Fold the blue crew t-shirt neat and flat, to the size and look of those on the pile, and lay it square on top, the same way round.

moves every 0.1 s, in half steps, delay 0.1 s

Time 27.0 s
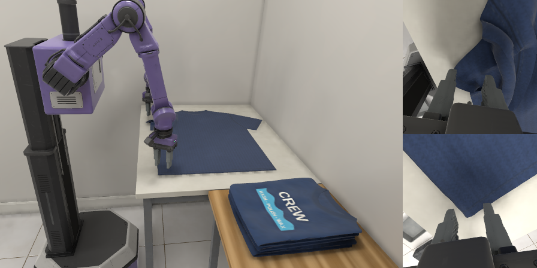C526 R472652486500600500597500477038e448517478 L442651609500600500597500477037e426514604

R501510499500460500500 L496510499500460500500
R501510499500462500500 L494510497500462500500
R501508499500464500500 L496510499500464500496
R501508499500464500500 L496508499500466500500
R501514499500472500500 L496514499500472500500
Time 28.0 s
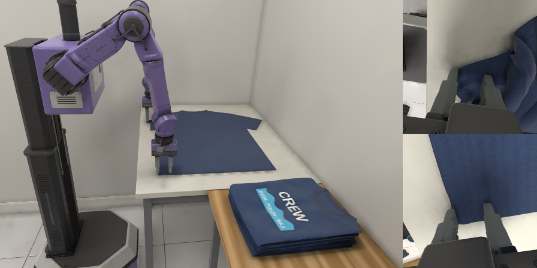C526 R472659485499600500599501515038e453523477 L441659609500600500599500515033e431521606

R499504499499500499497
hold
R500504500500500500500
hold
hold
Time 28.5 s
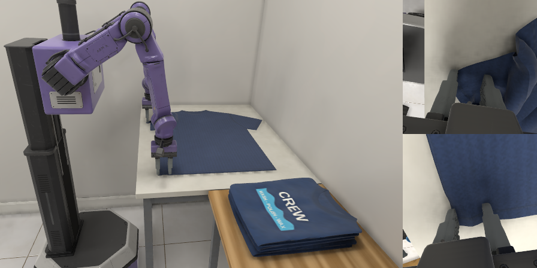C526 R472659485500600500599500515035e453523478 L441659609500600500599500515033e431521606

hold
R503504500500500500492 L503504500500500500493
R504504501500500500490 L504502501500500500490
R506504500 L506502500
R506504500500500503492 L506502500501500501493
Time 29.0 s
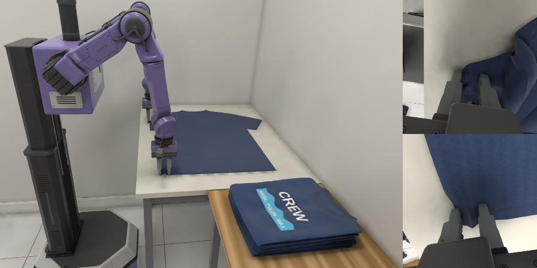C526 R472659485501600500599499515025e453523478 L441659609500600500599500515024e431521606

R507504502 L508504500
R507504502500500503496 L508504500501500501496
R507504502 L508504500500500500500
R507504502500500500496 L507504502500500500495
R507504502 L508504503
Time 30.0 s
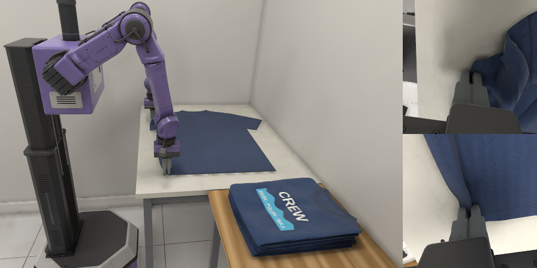C526 R475659486500600500599500515005e453524476 L444659609500600500599500516004e432521604

R507504502 L507504502500500500490
hold
hold
hold
R503492500 L504470501
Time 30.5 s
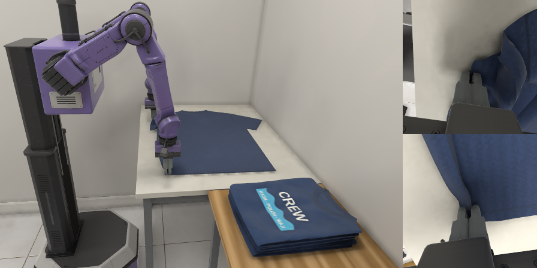C526 R476659486500600500599500515005e454524476 L445659609500600500599500516003e432521604

R503480500 L507438502
R506470500 L514410503
R506466500 L518404502e436432459
R510466502e485478495 L524406505e438440462
R514468503 L532410505
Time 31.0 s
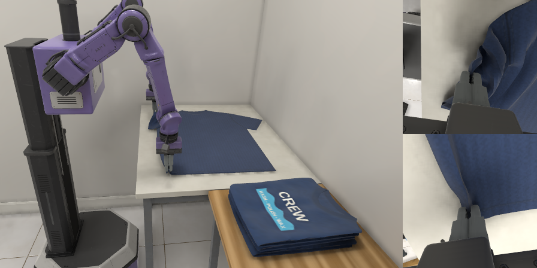C526 R477654486500600500599500515005e451520475 L447644610501600500599499516003e421510598

R521472505 L542416509
R524474505 L549420508
R525476503 L555426508
R525476503 L561432508
R528478503 L566440511
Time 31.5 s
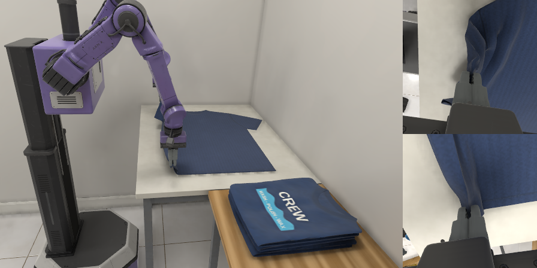C526 R481648487500600500599500515005e449517473 L457627611500600500599500516003e413504591

R531482506 L570448513
R532486505 L575458514
R535488505 L576466513
R535490505 L579476513
R535492505 L578482511
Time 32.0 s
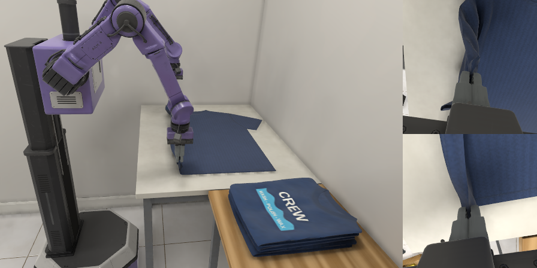C526 R488645488500600500599500515005e449518471 L473618614500600500599500516003e416506591

R524496505 L556490510
hold
hold
hold
hold
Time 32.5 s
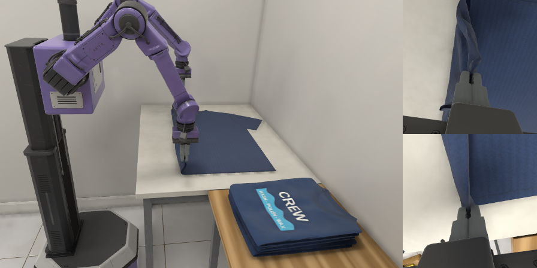C526 R491645488500600500599500515005e450519471 L480617615500600500599500516003e420508592

hold
hold
hold
R500500500
hold
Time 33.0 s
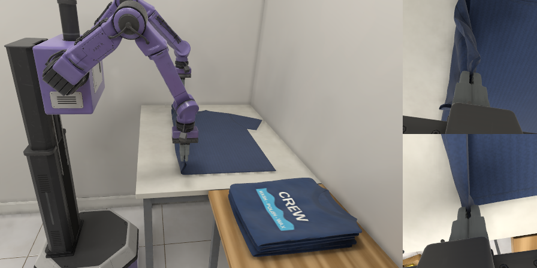C526 R491645488500600500599500515005e450519471 L480617615500600500599500516003e420508592

hold
hold
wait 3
R513500502 L525502503
R523500503 L552506508
R534502506 L575512511
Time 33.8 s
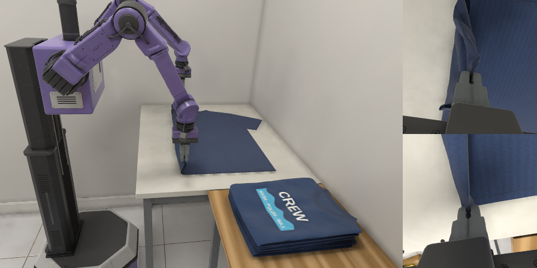C526 R492645488500600500599500515005e450519471 L481617615500600500599500516003e422510593

R537506506 L582522513
R537510506 L579530513
R532512505 L576536513
R531514503 L570544513
R528516503 L566552511
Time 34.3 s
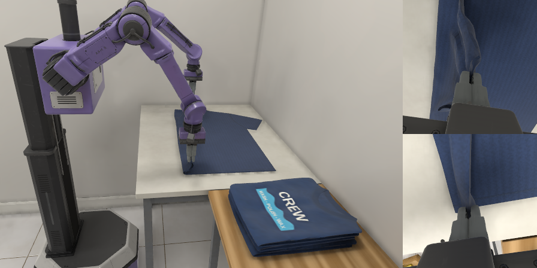C526 R499646490500600500599500515005e454524471 L497622618499600500599501516003e433522597

R528518503 L562562510
R525520503 L556568510
R523522503 L549574508
R518524505 L542580506
R514526503 L535584505
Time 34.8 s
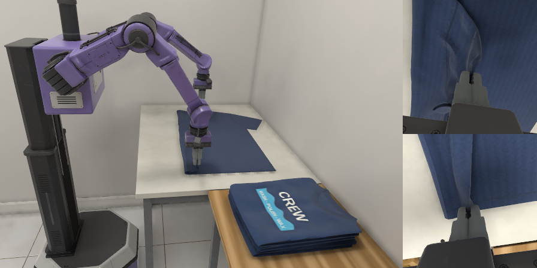C526 R505650490500600500599500515005e457529472 L510635620499600500599501516003e442538601

R513526502 L530588505
R508528500 L521590505
R507526502 L513588502
R501520501 L506564500
R501510501 L503534500
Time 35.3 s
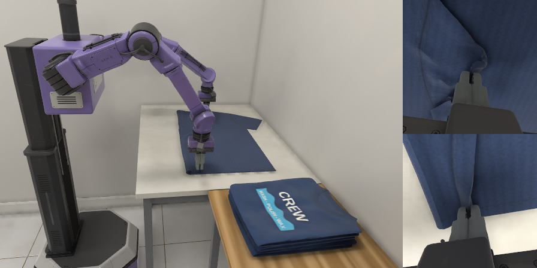C526 R507656491500600500599500515005e459534473 L515653621499600500599501516003e446556603

hold
hold
hold
L500502500
hold
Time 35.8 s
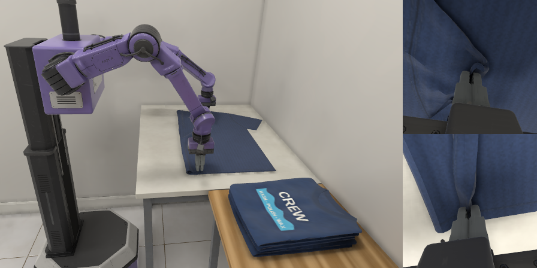C526 R507657491500600500599500515005e460535473 L515656621500600500599500516003e446557603

hold
L500502500
hold
hold
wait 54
L493474501
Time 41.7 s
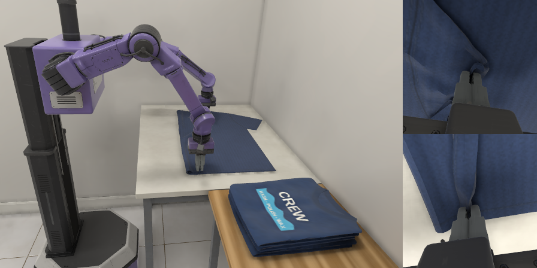C526 R507657491500600500599500515005e460535473 L515656621500600500599500516003e446557603

L484448501
L472420499
L458410494
L442408492
L431412489
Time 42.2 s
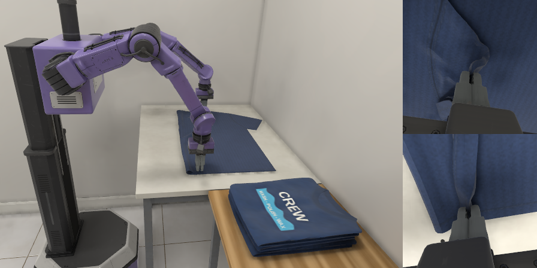C526 R507657491500600500599500515005e460535473 L509642621501600500599499515003e442540601

L418420487
L411432486
L404448484
L403462485
L406480485
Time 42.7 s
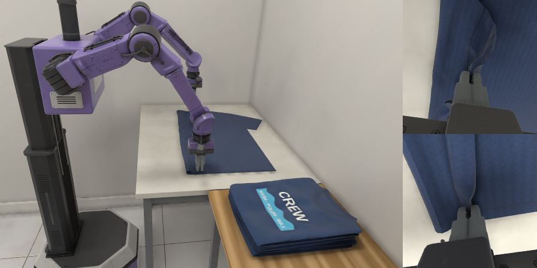C526 R507657491500600500599500515005e460535473 L491629618501600500599499516003e431519596

L418494487
L455510493
L497518500
L535528505
L558536508
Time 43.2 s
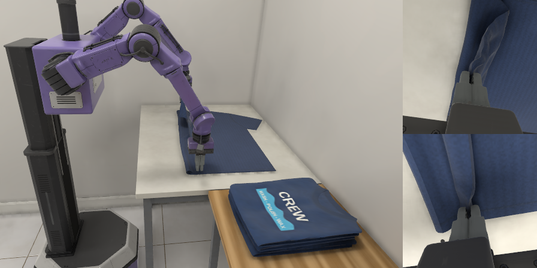C526 R507657491500600500599500515005e460535473 L483630617500600500599500515003e428516595

L565546510
L565550510
L559556510
L555562508
L548568507
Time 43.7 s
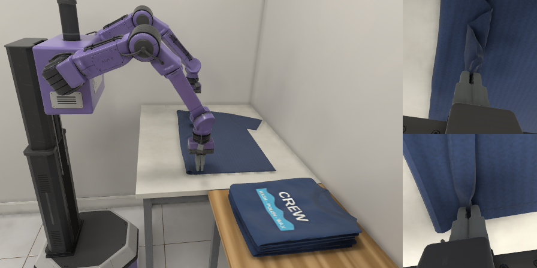C526 R507657491500600500599500515005e460535473 L496640619499600500599501515003e437529598

L541570505
L530566505
L523558503
L514548503
L507536502
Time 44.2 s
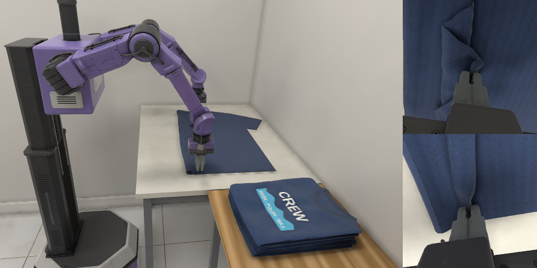C526 R507657491500600500599500515005e460535473 L502653620500600500599500516003e443542600

L503522500
hold
hold
hold
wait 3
R499496499 L494472500
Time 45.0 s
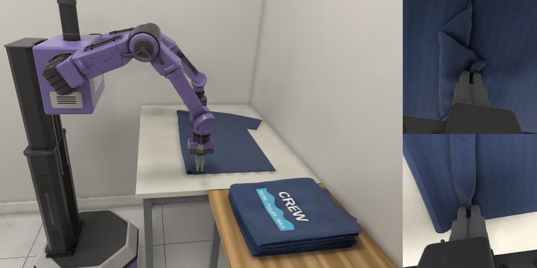C526 R507657491500600500599500515005e460535473 L503656620500600500599500516003e444545601

R496492499 L489442500
R490486498 L477414497
R484480498 L466402494
R479474495 L453398492
R473470495 L446398490
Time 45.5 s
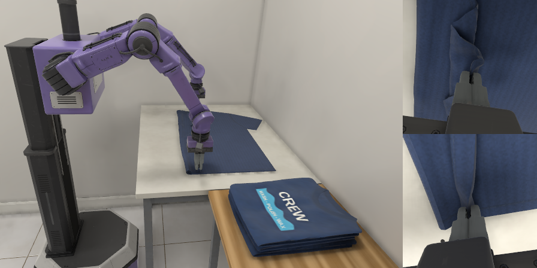C526 R505654490500600500599500515005e458531473 L498641619501600500599499515003e438530599

R470466495 L438400490
R468464495 L432402490
R465464495 L427406490
R463466494 L424412490
R463468494 L422424489
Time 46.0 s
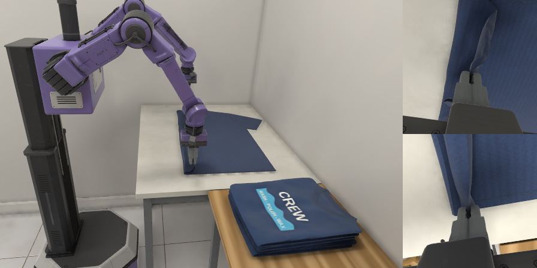C526 R498647489500600500599500515005e453523471 L484621617501600500599499516003e424512594

R465470495 L425436489
R470476495 L432456490
R477484497 L445472492
R492494500 L477492497
R504502501 L516506502
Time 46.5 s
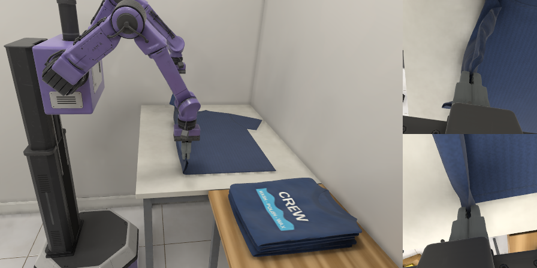C526 R492642488500600500599500515005e449518470 L472612615501600500599499515003e412503591

R516510502 L548528507
R523516503 L566548511
R524520505 L572564511
R524522505 L572570511
R523524503 L572572511
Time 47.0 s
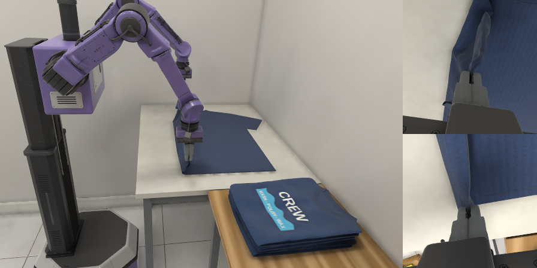C526 R496645489500600500599500515005e452521471 L483621617499600500599501516003e424512594

R523524503 L572574511
R523524503 L572574511
R524524505 L573574510
R523524503 L571570510
R523522503 L568568510
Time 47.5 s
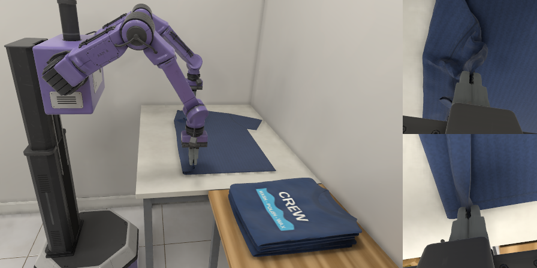C526 R501650490500600500599500515005e456527472 L498636619499600500599501515003e437528598

R520520503 L565564510
R518518502 L562562510
R517516503 L558558508
R516516502 L552552508
R514514503 L545546507
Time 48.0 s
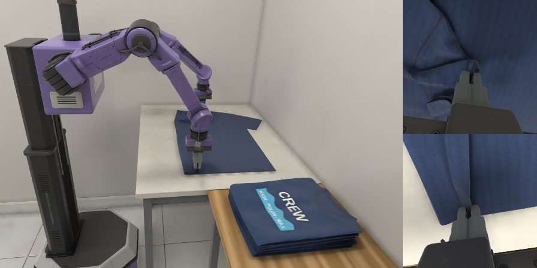C526 R505654490500600500599500515005e458532472 L511649621499600500599501516003e444546602

R513512502 L539540506
R510510502 L532532505
R507508502 L524526505
R504506501 L514516503
hold
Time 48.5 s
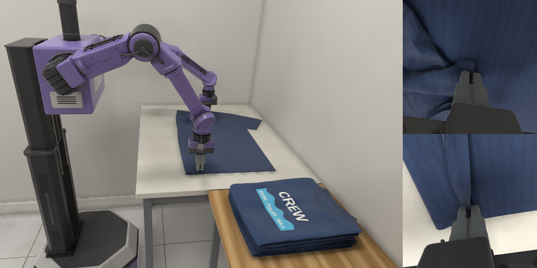C526 R507656491500600500599500515005e460535473 L517655622500600500599500516003e446559605

hold
hold
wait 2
R493494498 L482476493
R489486497 L458452485
R479478495 L434426480
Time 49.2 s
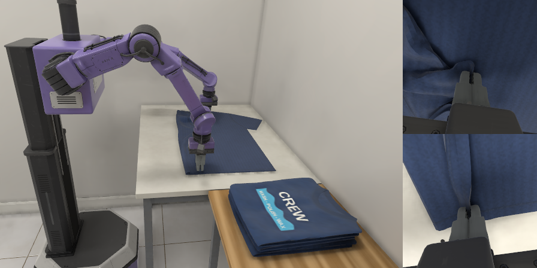C526 R507656491500600500599500515005e459534473 L516654622500600500599500516003e445554603

R473472495 L417414483
R470470495 L410408484
R470468495 L408408485
R470470495 L408410485
R470470495 L408410485e431396469
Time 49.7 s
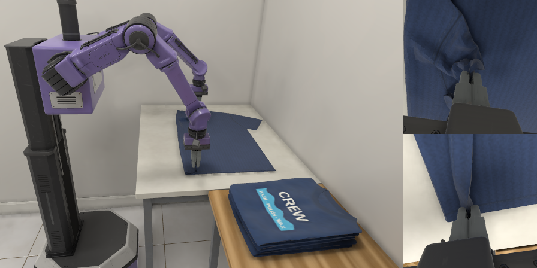C526 R502650490500600500599500515005e455527472 L500637618501600500599499516003e436526597

R470470495 L408410485
R470472495 L408412485
R470474495 L406418485
R470478495 L400424485
R469482497 L393438484
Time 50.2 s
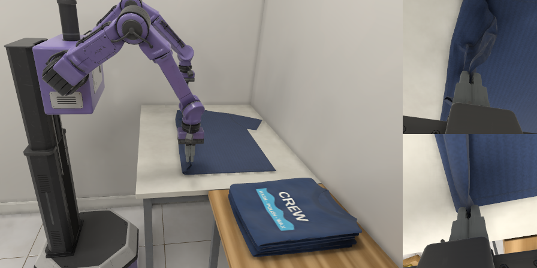C526 R495645489500600500599500515005e451520471 L481619615501600500599499516003e419508592

R465486495 L387454484
R463494494 L383482482
R461502494 L382508481
R462510495 L384530481
R462516495 L389544482
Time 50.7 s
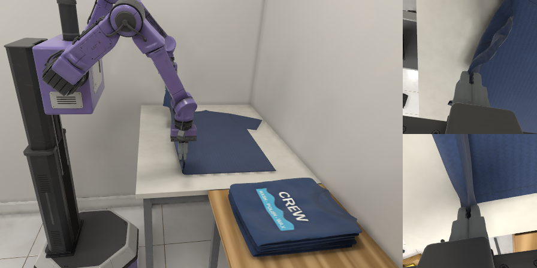C526 R488643488500600500599500515005e448516471 L457613612501600500599499516003e402498588

R465520495 L397554485
R468522495 L406562485
R473522495 L420562489
R477520497 L445552492
R486514497 L470532495
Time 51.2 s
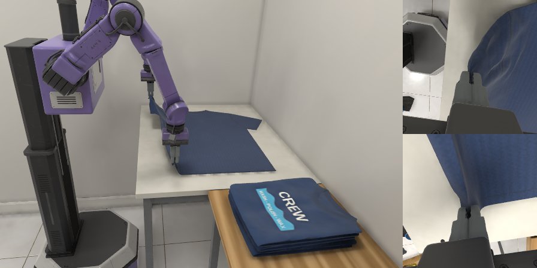C526 R481647487500600500599500515005e448517472 L438625609500600500599500516003e401497590

hold
hold
hold
hold
hold
hold
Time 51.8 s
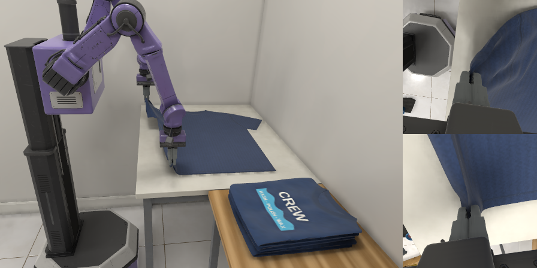C526 R480649486500600500599500515005e448517473 L435628608500600500599500516003e402497591

hold
L499498501
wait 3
R510492502 L523488503
R518486505 L547474505
R527480505 L573456510
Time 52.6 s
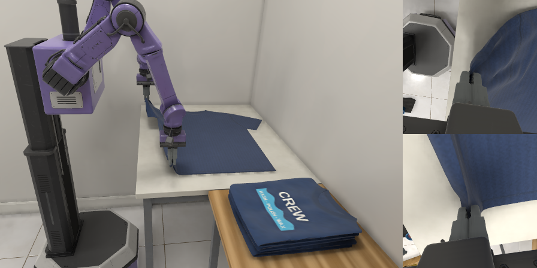C526 R481648487500600500599500515005e448517472 L437627609500600500599500516003e401497590

R532478505 L586446512
R535480505 L596444516
R535482505 L602448516
R538486505 L606460518500500500500
R537490506 L604470516
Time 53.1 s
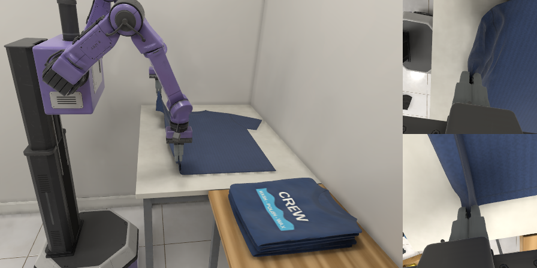C526 R487644488500600500599500515005e448517471 L455616611500600500599500516003e405499588

R527494505 L575484511
L542492506
hold
hold
hold
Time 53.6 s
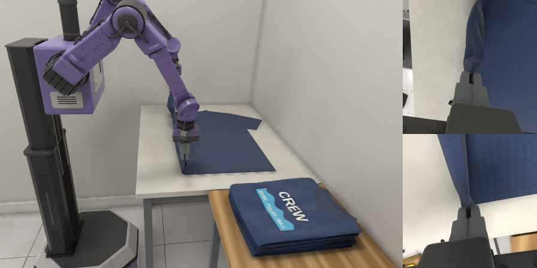C526 R491643488500600500599500515005e449518470 L467613613500600500599500515003e410502589

hold
hold
hold
hold
R500498500
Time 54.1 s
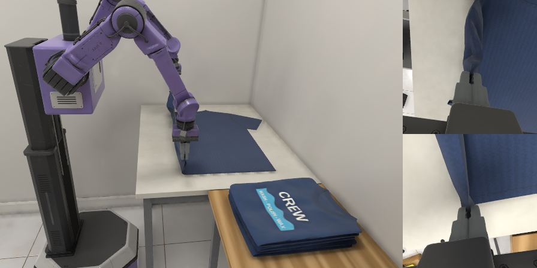C526 R491643488500600500599500515005e449518470 L467613613500600500599500515003e410502589

hold
hold
hold
hold
R510502502 L530504505
R520504503 L559512510
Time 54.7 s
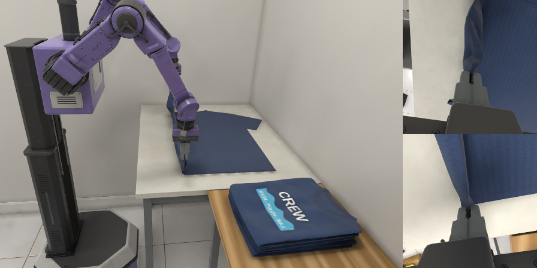C526 R492643488500600500599500515005e449518470 L468613613500600500599500515003e410502589

R527510505 L580532511
R530516505 L582552513
R525522503 L578566511
R523522503 L572570511
R523524503 L571570510
